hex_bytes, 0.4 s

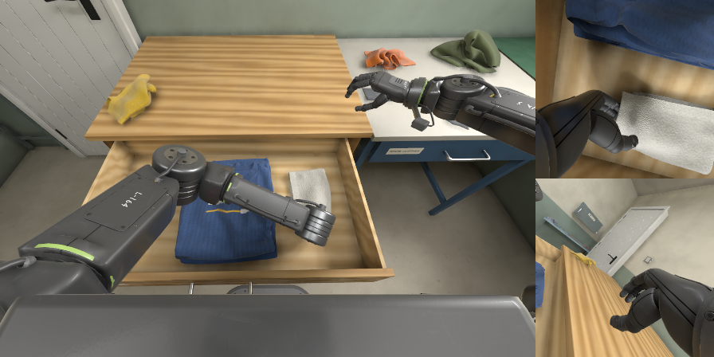R 226 346 460, -50 79 35, -65 -62 45, 32, tips 12 17 105, 18 61 105, 4 61 105, -10 62 102, -23 63 92. L 138 586 244, 43 50 75, 25 -86 44, 26, tips 12 -20 105, 17 -59 105, 3 -59 105, -11 -59 102, -23 -60 92. Base. Head 0 57. Camera 637, 0 84 54, 100 0 0

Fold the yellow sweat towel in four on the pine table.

8008008008008008009BC8008008008008008008008008008008008008008008007B278C7448C1806805ACD800800800800800800800800800800800800800800800800800800800800
